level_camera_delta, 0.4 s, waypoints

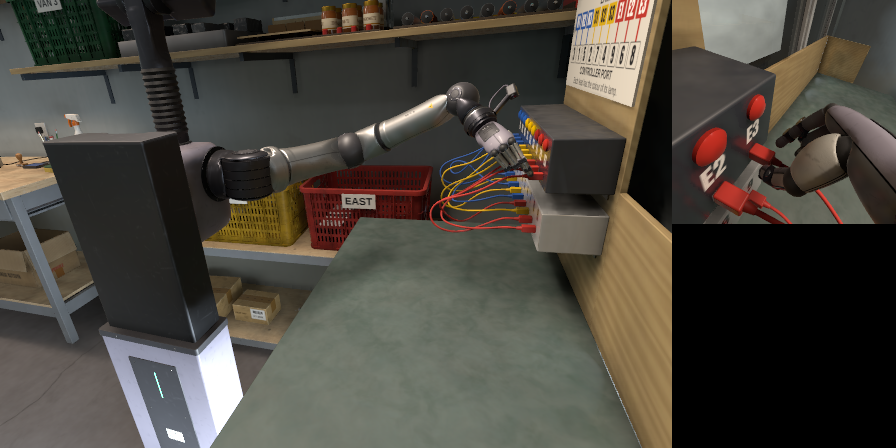R 351 216 723, 60 77 -20, -26 -5 -97, 14, tips 12 21 104, 13 60 106, 6 37 56, -8 35 50. Base. Camera 521, -3 39 92, 100 7 0

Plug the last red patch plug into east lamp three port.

R438480517500500500501t500498500i500500500m500500505r500500504 B500500500
